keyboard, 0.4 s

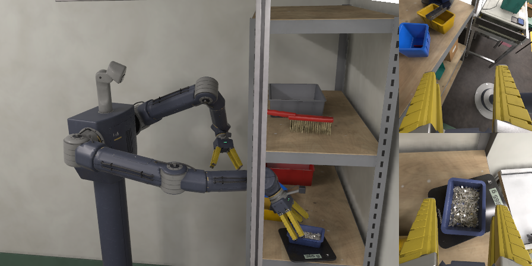R 375 875 1384, 59 78 -22, -35 0 -94, 110. L 114 829 1867, 8 64 -76, -93 -22 -28, 110. Camera 1889, -1 33 94, 100 2 0

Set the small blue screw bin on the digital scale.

R> a53 r24 w20 i3 q3 j1
